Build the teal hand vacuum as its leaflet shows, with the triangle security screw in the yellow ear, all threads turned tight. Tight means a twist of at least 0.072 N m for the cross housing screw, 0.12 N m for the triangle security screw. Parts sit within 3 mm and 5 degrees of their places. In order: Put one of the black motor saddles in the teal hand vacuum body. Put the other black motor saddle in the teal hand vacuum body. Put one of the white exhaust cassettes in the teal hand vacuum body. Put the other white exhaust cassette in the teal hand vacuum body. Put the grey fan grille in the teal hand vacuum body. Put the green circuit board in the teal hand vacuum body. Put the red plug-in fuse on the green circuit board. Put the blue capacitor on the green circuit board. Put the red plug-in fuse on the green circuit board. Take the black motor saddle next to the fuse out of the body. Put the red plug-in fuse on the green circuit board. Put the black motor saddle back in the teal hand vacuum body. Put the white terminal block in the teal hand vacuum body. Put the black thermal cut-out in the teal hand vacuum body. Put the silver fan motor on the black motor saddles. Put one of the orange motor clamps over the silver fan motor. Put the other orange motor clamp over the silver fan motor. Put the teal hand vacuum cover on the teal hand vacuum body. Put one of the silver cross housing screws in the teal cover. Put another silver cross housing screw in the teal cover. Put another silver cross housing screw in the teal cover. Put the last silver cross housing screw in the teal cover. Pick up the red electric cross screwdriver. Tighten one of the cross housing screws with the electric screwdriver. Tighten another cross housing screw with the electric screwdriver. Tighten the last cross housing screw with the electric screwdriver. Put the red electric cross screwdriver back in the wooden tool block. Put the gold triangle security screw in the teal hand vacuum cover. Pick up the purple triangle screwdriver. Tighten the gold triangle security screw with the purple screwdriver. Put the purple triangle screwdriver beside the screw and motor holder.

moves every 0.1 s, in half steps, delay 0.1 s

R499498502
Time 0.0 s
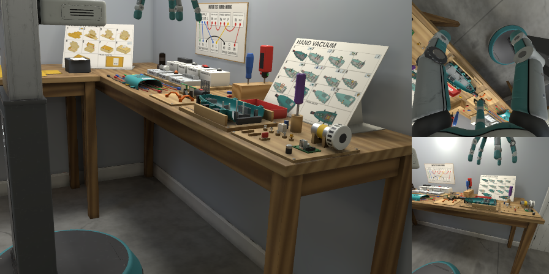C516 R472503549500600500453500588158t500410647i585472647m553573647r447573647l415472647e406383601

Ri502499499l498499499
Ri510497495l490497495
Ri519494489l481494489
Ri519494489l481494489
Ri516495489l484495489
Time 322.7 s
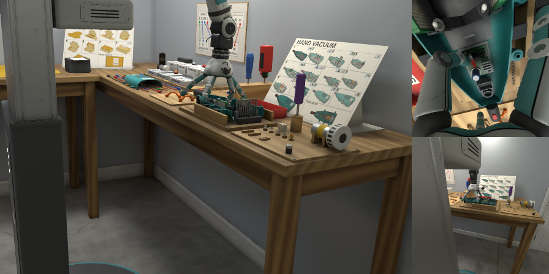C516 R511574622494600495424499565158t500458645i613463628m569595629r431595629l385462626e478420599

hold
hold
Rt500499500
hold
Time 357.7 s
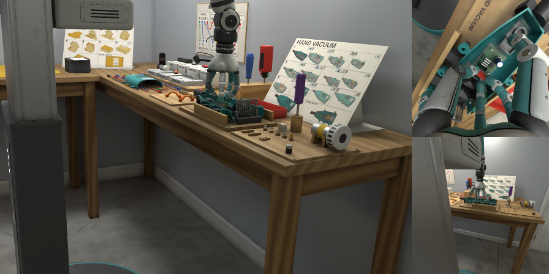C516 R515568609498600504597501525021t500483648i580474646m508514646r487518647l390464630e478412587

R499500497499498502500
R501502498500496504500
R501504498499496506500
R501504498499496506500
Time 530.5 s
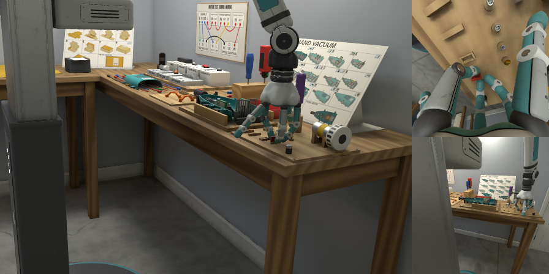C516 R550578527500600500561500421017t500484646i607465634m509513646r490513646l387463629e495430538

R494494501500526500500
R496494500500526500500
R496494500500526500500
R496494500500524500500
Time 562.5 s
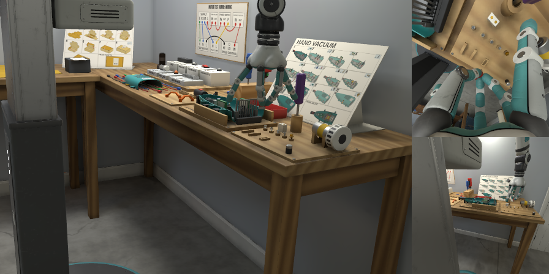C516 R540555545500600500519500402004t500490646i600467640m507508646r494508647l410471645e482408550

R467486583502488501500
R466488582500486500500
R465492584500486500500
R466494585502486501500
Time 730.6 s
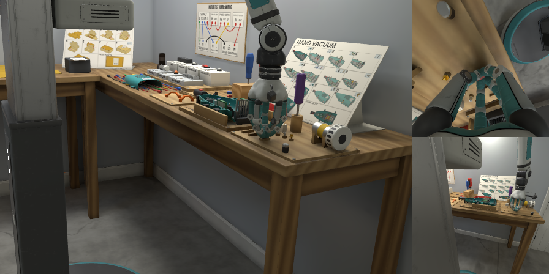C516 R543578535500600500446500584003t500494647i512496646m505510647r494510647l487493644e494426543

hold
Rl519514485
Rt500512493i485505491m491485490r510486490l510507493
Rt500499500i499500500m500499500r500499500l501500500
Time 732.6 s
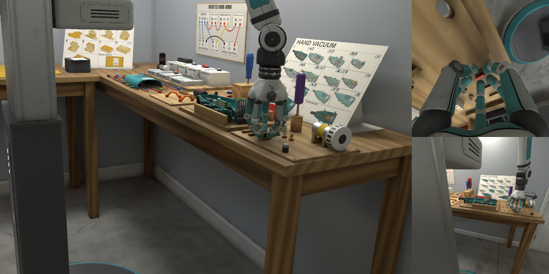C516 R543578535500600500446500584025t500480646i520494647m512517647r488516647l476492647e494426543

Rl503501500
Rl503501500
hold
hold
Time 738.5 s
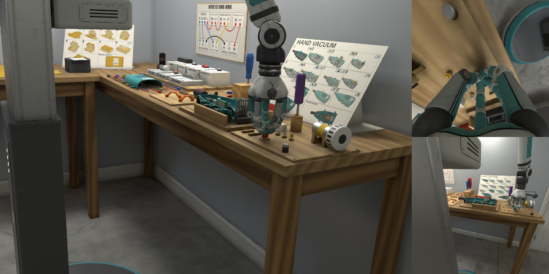C516 R543576535501600500446501584000t500498643i511496644m505508644r494508644l488495645e493425543

R490542501t500527474i460513457m476466457r524467457l540514457
R490544501i459513456m476466456r524466456l541514456
Rt500528473i459513455m476465455r524466455l541515455
Rt500528472i458514454m476465453r525465453l542515454
Rt500529471i458514452m475464452r525465452l542515452
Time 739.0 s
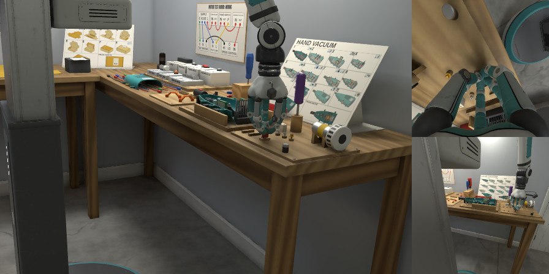C516 R543576535502600500446501584000t500498643i511496644m505508644r494508644l488495645e493425543

Ri457514451m475464450r525465450l543515451
Rt500530470i457514450r526464450l543515450
Rt500530469i457514449m475463448r526464448l543515449
R490540501t500527473i459513455m476465455r524466455l541514455
R490534501t500523479i463512464m479469464r522469464l537513464
R493526500t500519485i468510473m482473473r518474473l531511473
R493520500t500514489i474508480m485478480r515479480l526509480
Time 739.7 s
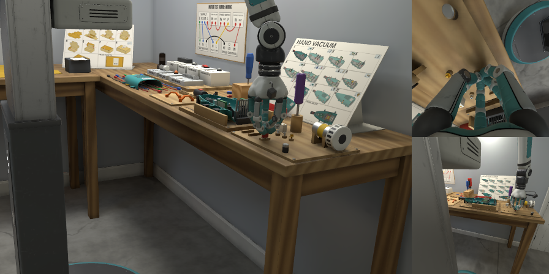C516 R543576535501600500446501584000t500498643i511496644m505508644r494508644l488495645e493425543

R494514501t500512491i477507483m487481483r513481483l523508483
R494508501t500510492i479507485m488483485r512483485l521508485
R496506500t500509493i481506487m489484487r511484487l519507487
R496504500t500509494i482506488m490485488r510486488l518507488
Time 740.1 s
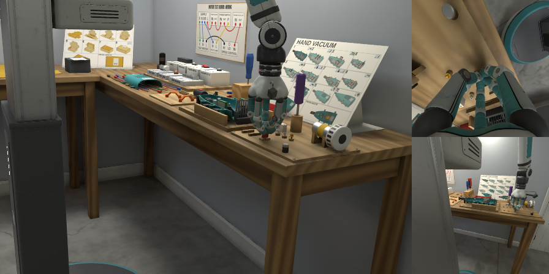C516 R543576535500600500446500584000t500497643i511496645m505508644r494508644l488495645e493424543

R496502500t500508495i483506489m491486489r510486489l517507489
Rr509487490l516506490
Rt500508495i484505490m491487490r509488490
Rl515506490
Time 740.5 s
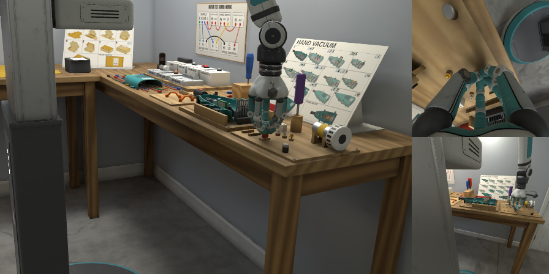C516 R543576535500600500446500584000t500497643i511496645m505508644r494508644l488495645e493424543

Rt500507495i485505490
R498498499
hold
hold
R497500501r509489491
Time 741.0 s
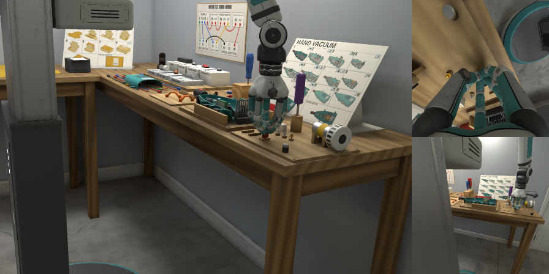C516 R543575535500600500446500584000t500497643i512496645m506508644r494508644l488495645e493424543

Rm491488491
hold
Rt500503498i491503495m496493495r505494495l509504495
R497500501t500501499i493503496m497495496r503495496l507503496
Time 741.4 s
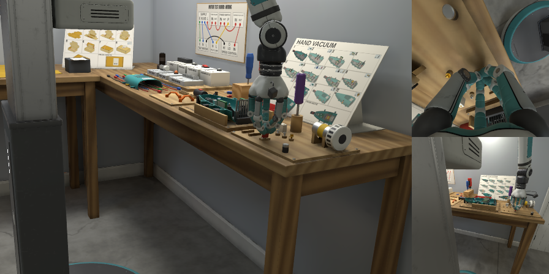C516 R543575535500600500446500584000t500497643i512496645m506508645r494508644l488495645e493424543

R494504501t500493501i500500499m502501499r499501499l500501499
Rt500484502i508498501m507508501r494508501l492499501
Rt500482503i511497502m508510503r492510503l489498502
R497504501m507509503l489499503
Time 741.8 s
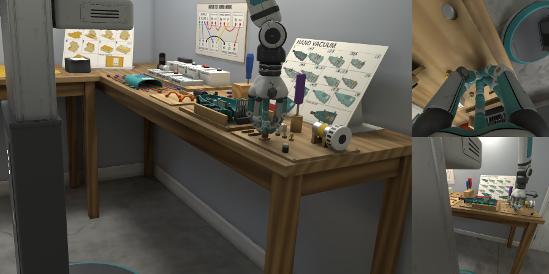C516 R543576535500600500446500584011t500488644i515495645m509511644r491511644l486495644e493424543

R497504501i505498501r496505502l490498503
Rm501502500
Rr500501500
Rl502500500
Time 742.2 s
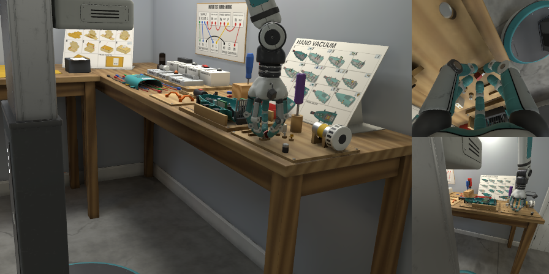C516 R543576535500600500446500584029t500477647i522493647m514518647r486517647l475493647e493425543

Ri499500500m499500500r501501500l503500499
hold
Rl502500499
hold
R497500501
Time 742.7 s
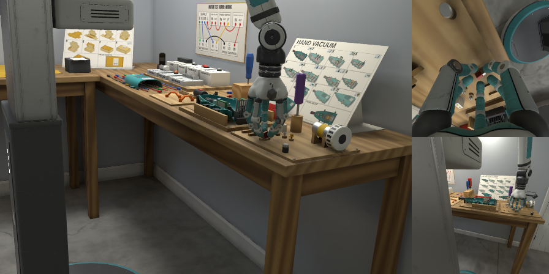C516 R543576535500600500446500584029t500477647i521493647m513518646r487518647l478493647e493425543

R497504501
hold
R499500502
hold
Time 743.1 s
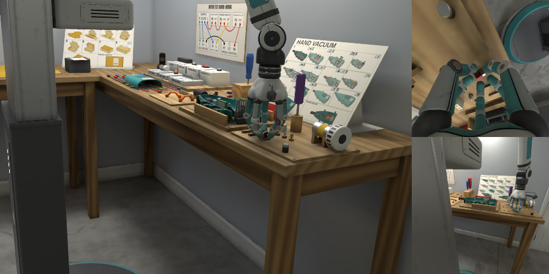C516 R543577535500600500446500584029t500477647i521493647m513518646r487518647l478493646e494425543

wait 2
Rt500504500i506498499m499499500r501498500l494498499
hold
Rt500504500i506498499l493498500
Ri509497501l491497501
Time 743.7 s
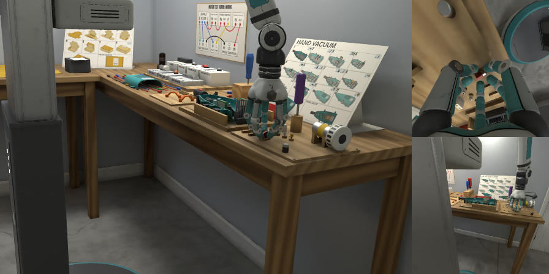C516 R543577535500600500446500584025t500481647i525492646m512517647r488517647l474491645e494425543

Ri509497501l492498501
hold
Rl497499500
hold
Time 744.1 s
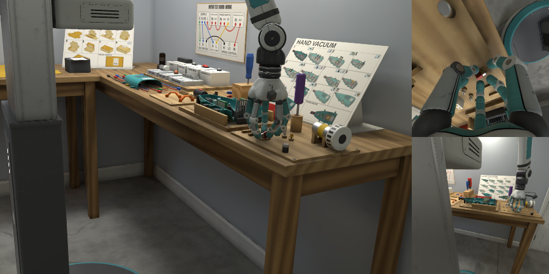C516 R543577535500600500446500584024t500482647i534489647m512517646r488516647l466489647e494425543

hold
R499500502497504505500
R501500503494508510500
R502500504492510514500
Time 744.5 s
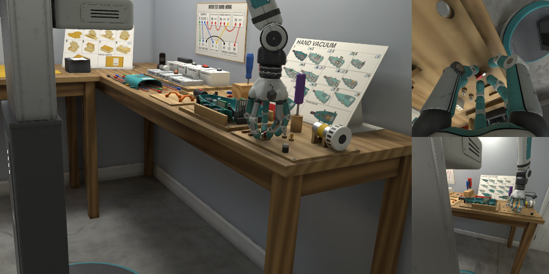C516 R543577535496600498448500586024t500482647i535489647m512517646r488516647l465489646e494426544

R501500503492510514500
R501502503492508514500
R502500501493508512500
hold
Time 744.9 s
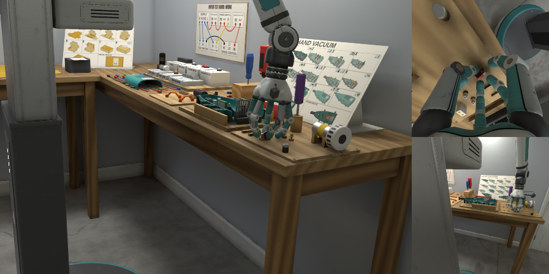C516 R543578536486599493454500589024t500482647i535489647m512517646r488516647l465489646e497430546

R500498500499502502500
hold
hold
Rt500504500i497501501m498498500r502498500l503501501
hold
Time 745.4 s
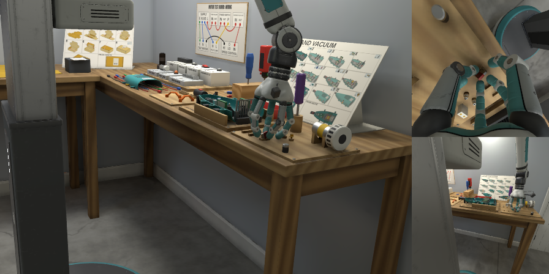C516 R544578536485599492455500589024t500482647i535489647m512517646r488516647l465489646e497431547

Rt500504500
Rt500504500i496501500m499498500r502498500l504501500
Rt500504500i496501499m499498500r502498500l504501499
Rt500504500i496501499m499498500r501498500l504501499
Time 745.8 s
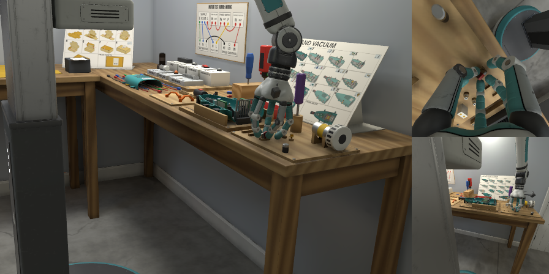C516 R544578536485599492455500589017t500487647i531490647m510515647r490514647l469490647e497431547

Rt500504500i497501499m499498500r501498500l503501499
Rt500503500m499498500r501498500l502501500
Rm498498500r502498500
Rm498498500r502498500
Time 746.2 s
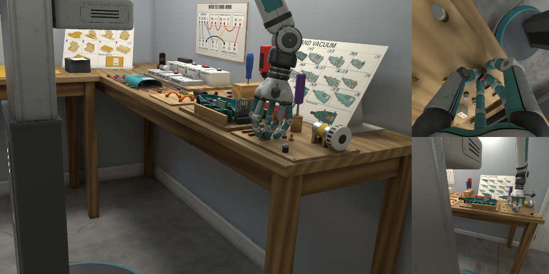C516 R544578536485599492455500589011t500491647i528491647m509513647r491512647l472491647e497431547

Rt500501499m498498500r502498500
Rt500502499m499498500r501498500
Rt500503499m499498500r501497500
Rm499497500
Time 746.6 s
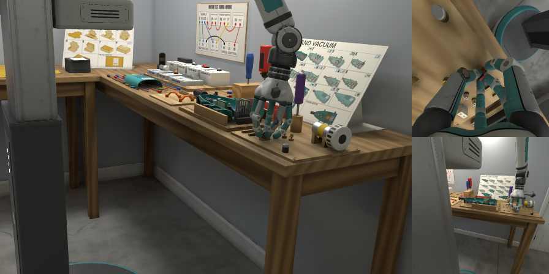C516 R544578536485599492455500589008t500491647i528491646m508512647r492511648l473491647e497431547

Rr500497500
hold
Rm499497500r500497500
Rt500502498r500496499
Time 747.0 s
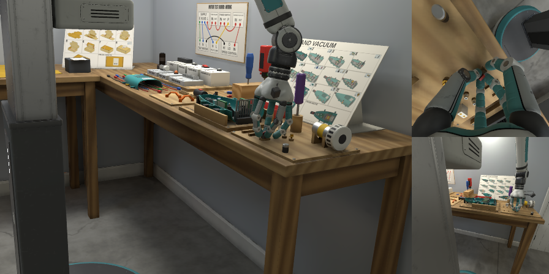C516 R544578536485599492455500589007t500491647i528491646m508510649r492510649l473491647e497431547

Rr501496499
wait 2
R497498498
R498496496
R496496495
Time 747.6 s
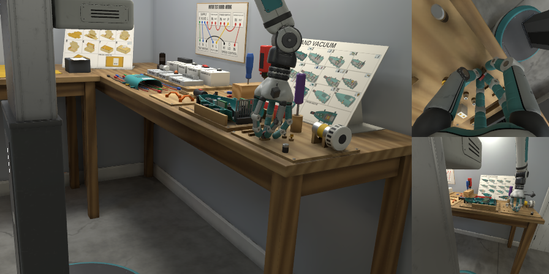C516 R543578536485599492455500589007t500491647i528491646m508510649r492510649l473491647e497431546

R495494497
R493494496t500501500m496495497r504496497
R493494496t500502500
R493496496t500504499
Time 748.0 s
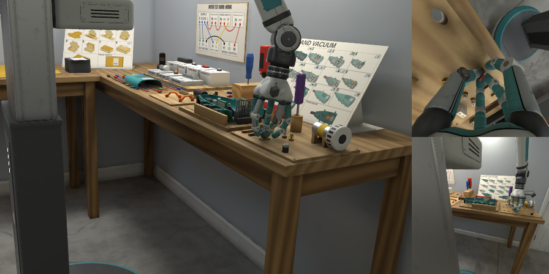C516 R543577535485599492455500589006t500490647i528491646m507509648r493510649l473491647e496430546

R492498498m496495497
R492498498t500506498r503496498
Rt500506497
R494498499
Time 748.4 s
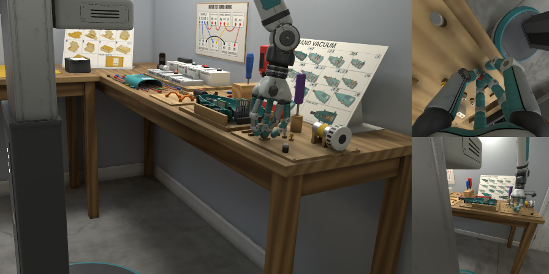C516 R542577534485599492455500589005t500491648i528491646m506509648r493509649l473491647e496429546

hold
hold
hold
R497498501503498495500
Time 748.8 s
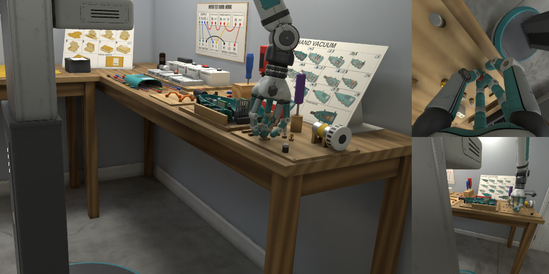C516 R542576534485599492455500589005t500492647i528491646m506510648r493510649l473491647e496429546

R499498502506498490500
R502498501509496485500
R505498503510494480500
R504498505511494479500
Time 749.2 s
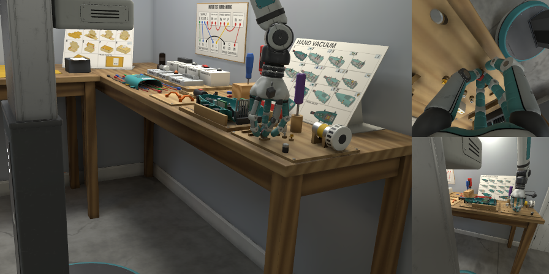C516 R543577535495600498452500588005t500492647i528491646m506509648r493510649l473491647e494426544

R502498504512496481500
R502498501510496483500
R502500501510496483500
R500502500507498488500
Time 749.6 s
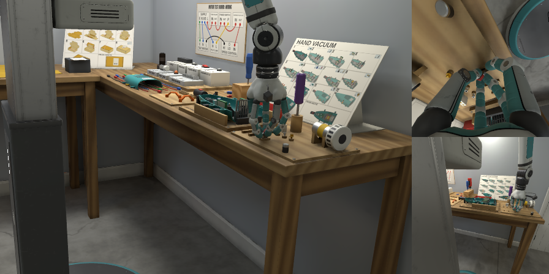C516 R544577536509599506449499586005t500492647i528491646m506509648r493510649l473491647e492424541

R498502499504498493500
R498502499
R497502501
hold
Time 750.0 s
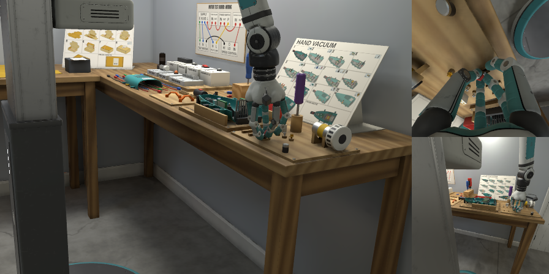C516 R544577536512599508449499586005t500492647i528491646m506509648r493510649l473491647e492424540

Rt500501499m498497498
Rt500500498
Rt500499499
Rt500501498
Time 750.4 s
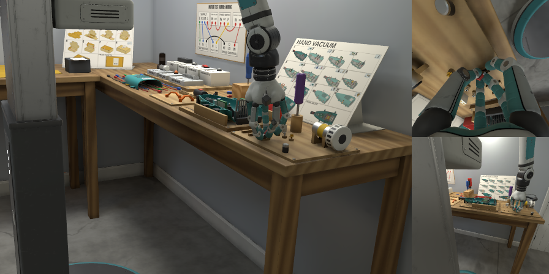C516 R544578536512599508449499586006t500489647i528491646m506508648r493509648l473491647e492424540

Rt500504498
Rt500506498
Rt500505499
Rt500505499
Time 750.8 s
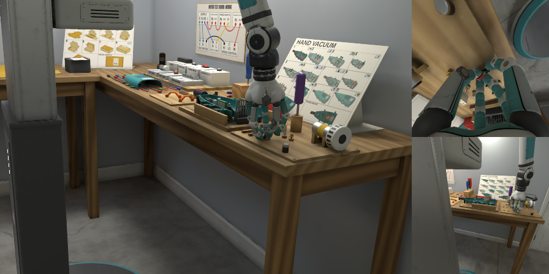C516 R544578536512599508449499586005t500490647i528491646m506508648r493508648l473491647e492424540

hold
R497500498499500497500t500506498
R494500499500500496500t500506497
R494500499500500496500t500507496
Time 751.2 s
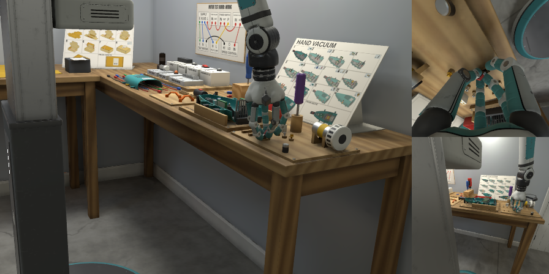C516 R544578536513599508449500586005t500491648i528491646m506509648r493509649l473491647e492424539

R495502497500500496500t500506496
R495502497502500497500t500505496m499497499
R494502499502500497500
R494502499502500497500t500501499
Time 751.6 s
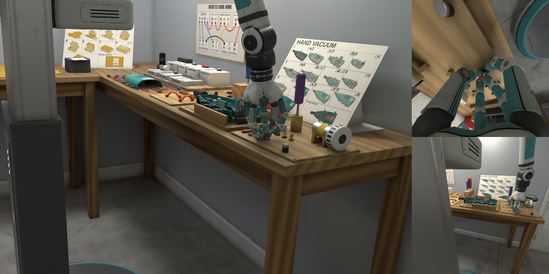C516 R543578535516598509449500586005t500491647i528491646m505509648r492509649l473491647e492423539

R495502497t500502499
R495502497501500498500t500503499
Rt500505499
Rt500505499m500498500
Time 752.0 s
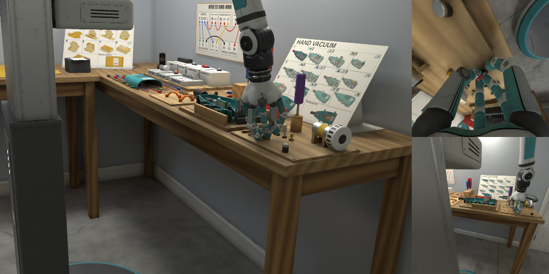C516 R543578535517598510449500586005t500490648i528491646m504508647r492508649l473491647e491423538

Rt500506498
R498498499t500507497
Rt500507496
R497500501t500505497m500498499
